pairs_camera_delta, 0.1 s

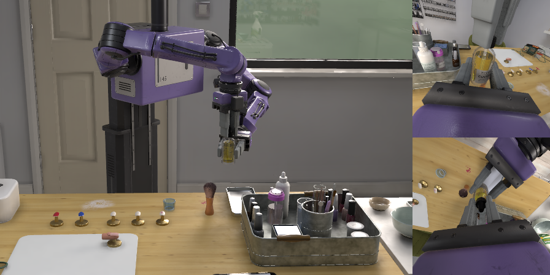R 68 -17 1717, -2 95 30, 82 -15 54, 23. L 67 45 1734, -26 37 -89, -96 -10 25, 41. Camera 1483, 2 -95 -30

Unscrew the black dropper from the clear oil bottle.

R: position x=+0 y=-1 z=+0 rotation rx=+0.2 ry=-5.2 rz=-1.7 grip=+12 | L: position x=+0 y=+0 z=+0 rotation rx=-0.4 ry=-0.1 rz=+0.1 grip=-10
